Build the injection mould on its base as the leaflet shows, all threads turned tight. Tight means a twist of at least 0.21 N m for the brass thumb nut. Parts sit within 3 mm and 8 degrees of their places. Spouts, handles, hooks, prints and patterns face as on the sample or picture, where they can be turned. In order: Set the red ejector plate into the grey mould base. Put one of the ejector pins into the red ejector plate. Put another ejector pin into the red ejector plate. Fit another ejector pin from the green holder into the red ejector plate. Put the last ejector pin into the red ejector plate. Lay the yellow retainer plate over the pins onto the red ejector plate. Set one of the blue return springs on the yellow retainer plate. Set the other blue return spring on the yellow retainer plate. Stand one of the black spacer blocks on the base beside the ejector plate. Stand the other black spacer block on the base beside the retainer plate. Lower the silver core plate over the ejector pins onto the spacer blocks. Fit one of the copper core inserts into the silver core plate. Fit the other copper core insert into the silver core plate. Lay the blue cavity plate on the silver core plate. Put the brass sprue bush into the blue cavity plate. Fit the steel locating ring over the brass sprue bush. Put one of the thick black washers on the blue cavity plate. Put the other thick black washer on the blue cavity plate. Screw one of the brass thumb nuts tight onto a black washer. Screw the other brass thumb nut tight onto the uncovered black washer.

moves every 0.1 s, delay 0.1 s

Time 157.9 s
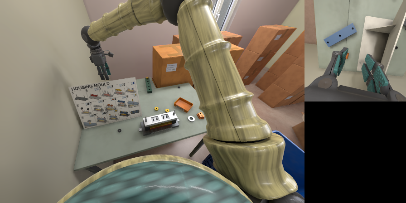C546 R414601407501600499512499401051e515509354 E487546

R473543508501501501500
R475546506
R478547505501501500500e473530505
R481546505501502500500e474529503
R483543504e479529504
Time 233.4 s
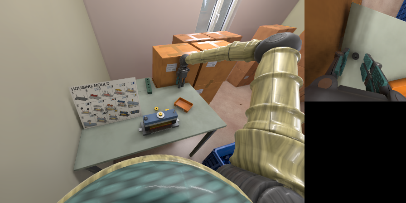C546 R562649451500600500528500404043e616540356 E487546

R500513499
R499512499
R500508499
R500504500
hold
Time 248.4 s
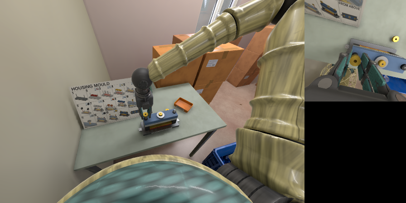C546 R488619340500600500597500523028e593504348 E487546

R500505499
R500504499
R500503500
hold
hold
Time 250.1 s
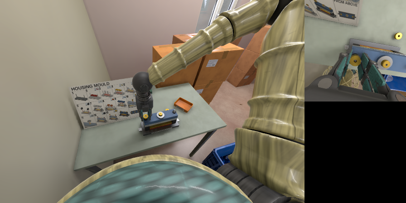C546 R488622340500600500599500512028e591504349 E487546

R500500500500548500500e487479488
R499500499500553500500
R499500499500553500500
R499500500500553500500e480474482
R499500500500554500500
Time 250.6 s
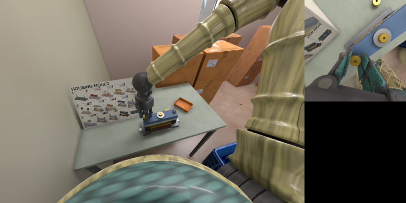C546 R488622340500600500562500422028e582491341 E487546

R499500500501553500500
R499500500501553500500e472471478
R499500500500553500500
R499500500500552499500e466472473
R499500500501553499500
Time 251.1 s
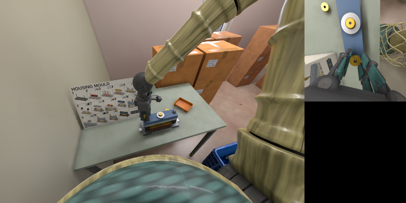C546 R488623340500600499467499406028e568476328 E487546

R499500500501553499500
R499500500500553499500e461478471
R499500500500553499500
R499500500501552499500
R499500501501551499500
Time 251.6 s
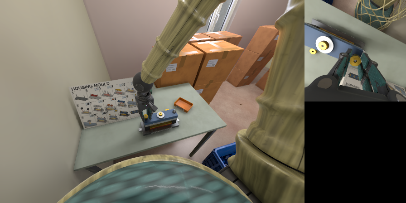C546 R488623340500600499405499469028e553466316 E487546

R499500501500541499500e476492484
R500500501501529499500e490497494
R500500501500515499500
R500500501500505499500
hold
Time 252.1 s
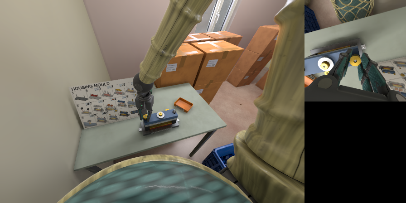C546 R488623339499600500403499525028e544463309 E487546

hold
R500500502500511499500e499500500
R500500502500521499500e501501502
R500500502500515499500
hold
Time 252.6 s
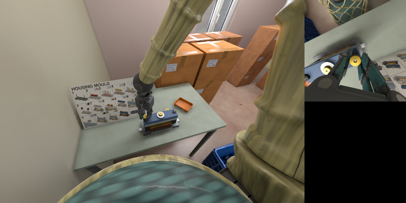C546 R488623340499600499410499543028e544463309 E487546

hold
R500500503500511499500e501501503
R500500504500521499500e502502504
R500500504500515499500e501501502
Re499501501
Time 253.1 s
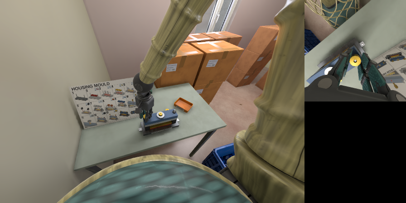C546 R488623340499600499421500561028e545463310 E487546

hold
hold
R500500504500515499500e500501502
R500500505500528499500e502502504
R500500505500520499500e502502504
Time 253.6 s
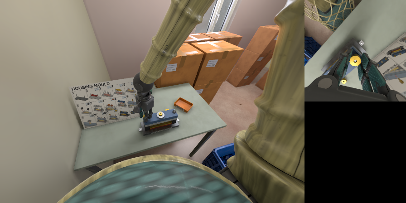C546 R488623340499600499437500578028e546464311 E487546

Re500501502
hold
hold
R500500502500499499514e502501503
R500500500500497499500e506503506
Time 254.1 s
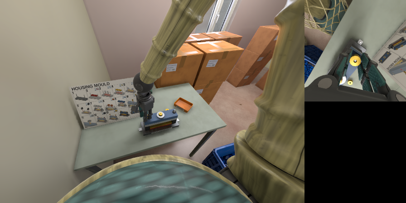C546 R488623340499600500442500582028e546464311 E487546

R500500500500488499500e520509516
R500500499500477499500e534516527
R500500499500464500500
R500500500500453500500
R500500500500448500500
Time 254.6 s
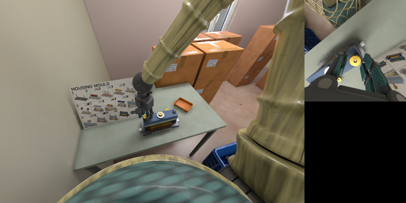C546 R488623339500600500413500550042e559470321 E487546

R499500500500447500500
R500501500500448500500
R500501500500448500500
R499500500500449500500
R500500500500448500500
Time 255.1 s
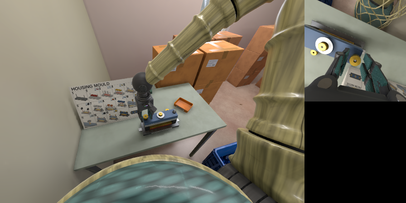C546 R488623339500600500411500454042e577484336 E487546

R500500500499448500500
R500500500499448500500
R499500500500448500500
R499500499500448500500
R499500499500448500500
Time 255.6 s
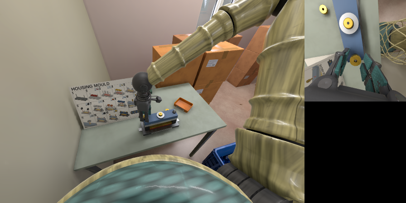C546 R488623340500600500491500400042e588499346 E487546

R500500500500448500500
R500500500499448500500
R500500500499448500500
R499501500500447500500
R499501500500448500500
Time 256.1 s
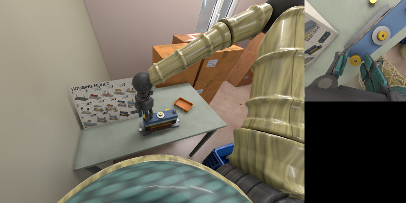C546 R488623340500600500584500446042e595512353 E487546

R500500500500448500500
R500500500500448500500
R500500499500448500500
R499500499500448500500
R499500500500448500500
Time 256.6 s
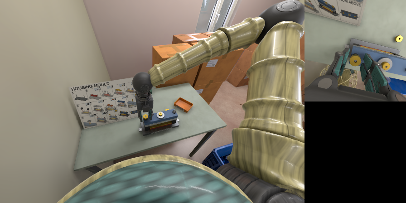C546 R488623340500600500591500542042e599521357 E487546

R499500500500449500500
R500500500500448500500
R500500500500449500500
R500500500500459500500
R500500500500471499500
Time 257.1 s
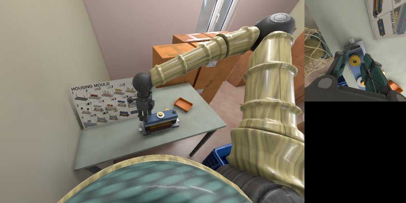C546 R488623340499600500527500596042e601527359 E487546

R500500500500485500500
R499500499500495500500
hold
R499500500500500500477
hold
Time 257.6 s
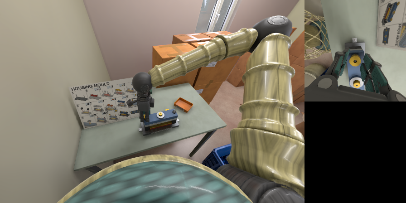C546 R488623340500600500507500600042e601529360 E487546

R500499500
hold
R500499500500502500500e501503501
R500499500500511500500
R500499500500523500500
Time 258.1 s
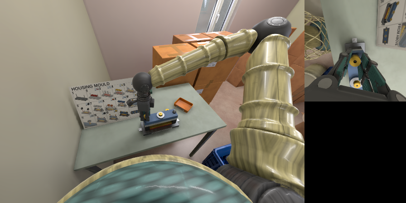C546 R488623340499600500514500599027e601529360 E487546

R500499500500536500500
R500499500500547500500
R500499500500551500500
R500499499500551500500
R500499499500551500500
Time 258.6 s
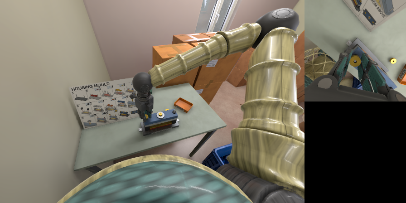C546 R488623340499600500578501563027e599524358 E487546

R500499499500551500500
R499499499500552500500e494487494
R499499499500552500500
R499499499500551500500
R499499499500551500500
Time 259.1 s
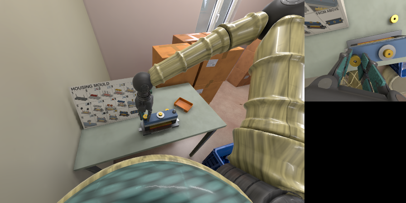C546 R488623340500600500592500461027e596514354 E487546

R499499499500552500500
R498499499500552500500
R498499499500552500500
R498499499500551500500
R498499499500552500500
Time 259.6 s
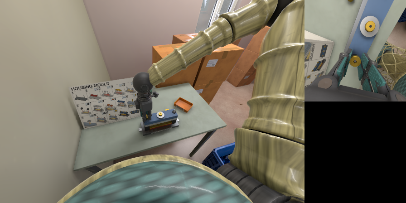C546 R488623340500600500528500404027e592505350 E487546

R498499500500551500500
R498499500500551500500
R498499500500552500500
R498499500500551500500
R498499500500552500500
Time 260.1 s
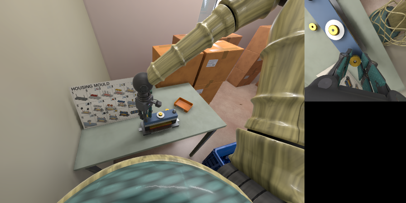C546 R488623339500600500436500423027e584493343 E487546

R498499501500552500500
R499499501500552500500
R499499501500551500500
R500499501500551499500
R500499501500552499500
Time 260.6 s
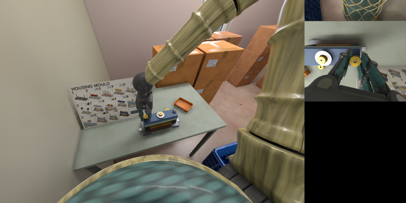C546 R488623339500600499402500521027e569477330 E487546

R500499501501552499500
R500499500501552499500
R501499500500550499500e461478469
R501499500500540499500
R501499500500529499500
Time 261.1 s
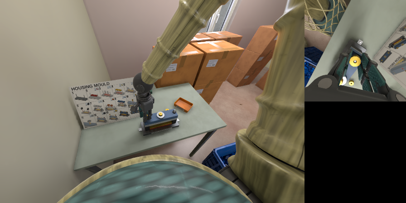C546 R488623339499600499452500588027e554467317 E487546

R501499500500515499500
hold
R501499500500500499500
hold
R501499500500500499515
hold
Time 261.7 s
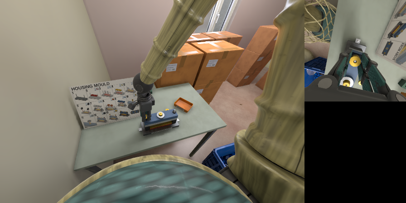C546 R488623339499600500470500595027e548465313 E487546

hold
hold
R500500499500497499500
R499500499500488500500
R499500500500477500500
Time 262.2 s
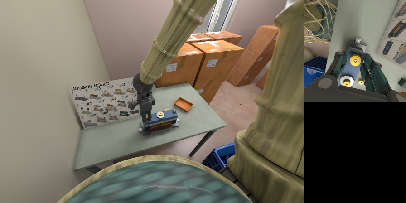C546 R488623339500600500469500595042e548464313 E487546

R501501500500464500500
R500500500500454500500
R500500500500450500500
R500500500500448500500
R500500500500449500500
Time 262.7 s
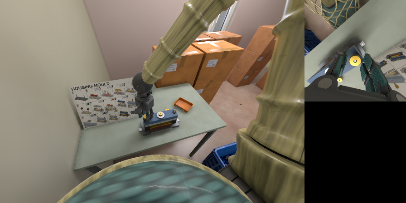C546 R488623339500600500414500552042e563472324 E487546

R499500501500449500500
R499501500500449500500
R500501500499449500500
R500500500499449500500
R500500500500448500500e519524517
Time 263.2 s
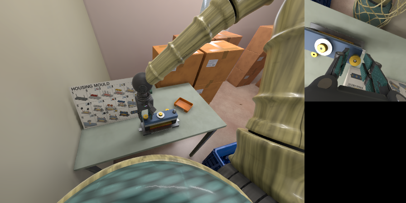C546 R488623340500600500409500458042e579487338 E487546

R500500500500449500500
R499500499500449500500
R499500500500449500500
R500500500499449500500
R500500500499448500500
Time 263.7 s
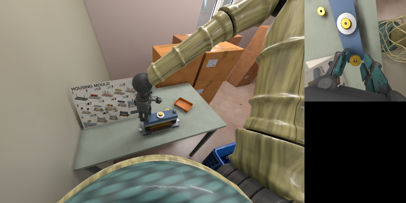C546 R488623340500600501485501401042e588500347 E487546

R499500500500448500500
R499500499500449500500
R499500499500449500500
R500500500500449500500
R500501500500449500500
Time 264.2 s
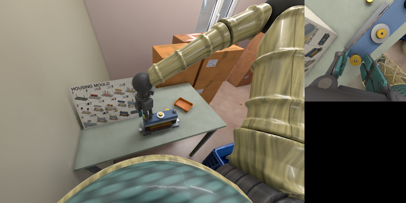C546 R488623340500600500580500441042e595513354 E487546

R500501500500448500500
R499500500499449500500
R500500500499449500500
R500500500500449500500
R500500499500448500500
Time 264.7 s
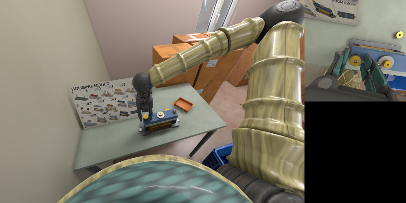C546 R488623340500600500594501534042e599522357 E487546

R499500500500449500500
R499500500500449500500
R500500500500450500500
R500500499500459500500
R500500499500471500500e502509503
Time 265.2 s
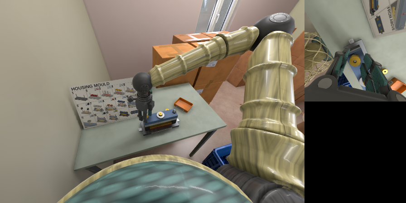C546 R488623340500600500534500594042e601528359 E487546

R499500500500485500500
R499500500500495500500
hold
R500499500500500500477
hold
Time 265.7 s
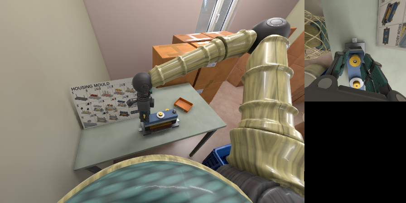C546 R488623340500600500507500600042e601530360 E487546

R500500500
hold
R500500500500502500500
R500500500501511500500
R500500500501523500500
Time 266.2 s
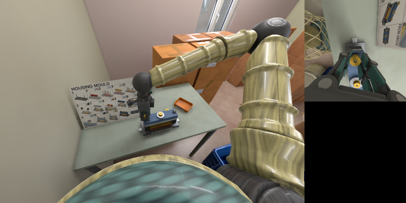C546 R488623340500600499508501600028e601530360 E487546

R500500500500537500500
R500500500500547500500
R500500500501551500500e495488496
R500500500500552499500
R499500500500552499500
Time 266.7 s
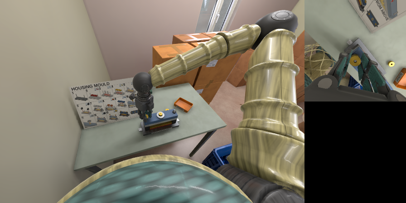C546 R488623340499600500578501562028e600524358 E487546

R499500500501552499500
R499500500501552500500
R499500500500552499500
R499500500500552499500
R499500499500552499500
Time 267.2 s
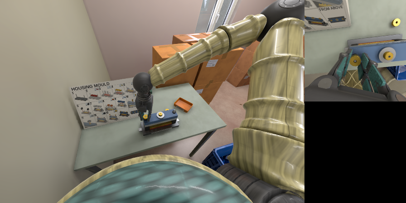C546 R488623340499600500595501469028e596514354 E487546

R499500499500553499500e491484493
R499500500500552499500
R499500500500551499500
R498500500500552499500
R498500500500552499500
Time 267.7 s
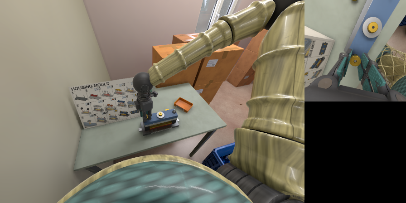C546 R488623340500600500526500403028e591504349 E487546

R498500500500552500500
R499500500500552500500
R499500500500552500500
R499500500500552500500
R499500500500552500500
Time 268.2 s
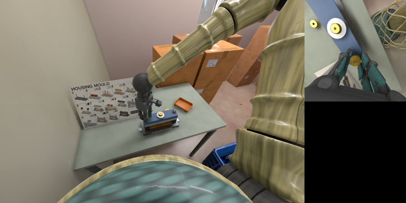C546 R488623340500600500433500426028e583492342 E487546

R499500500500552500500
R499500500500552500500
R499500500500552500500
R500500500500551500500
R500500500500552500500
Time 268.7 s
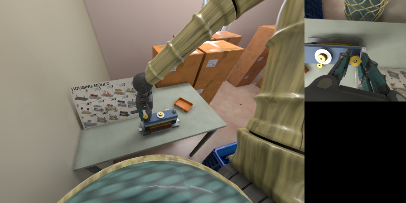C546 R488623339500600500401500516028e570478331 E487546

R500500500500552499500
R500500500500552499500e460475470
R500500500500552499500
R500500500500551499500
R500500500500550499500
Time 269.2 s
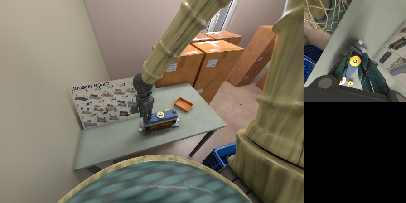C546 R488623340499600499451500587028e555468318 E487546

R500500499500541499500
R500500499500529499500
R500500499500515499500
R500500499500505499500
hold
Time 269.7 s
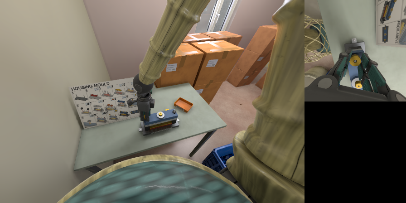C546 R488623340499600500515500599028e541462308 E487546

hold
hold
R500500499500499499514
hold
hold
hold
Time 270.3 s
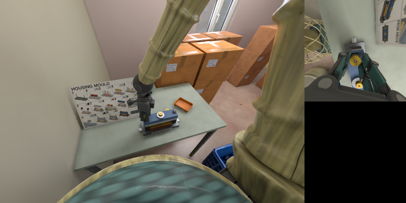C546 R488623339499600500515500599040e541462308 E487546

R500500500500498500500
R500500500500489500500
R500500500500478500500
R500500500500465500500
R500500500500454500500
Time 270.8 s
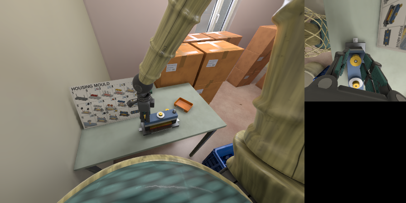C546 R488623339500600500497500600042e544463310 E487546

R500500501500449500500
R500500501500448500500
R500500500500449500500
R500500500500449500500
R499500500499449500500
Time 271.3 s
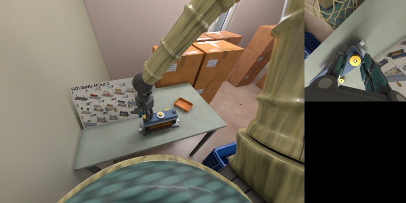C546 R488623339500600500417500557042e564473325 E487546

R499501500499449500500
R500501500500449500500e525525522
R500500500500449500500
R499500499500449500500
R500500500500449500500
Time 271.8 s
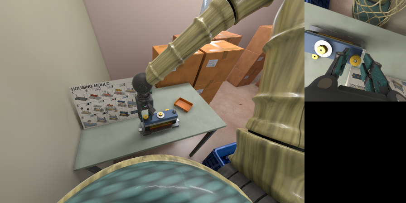C546 R488623340500600500411500454042e582491341 E487546

R500500500499449500500
R499500500499449500500
R499500500500449500500
R499500500500449500500
R500500499500449500500
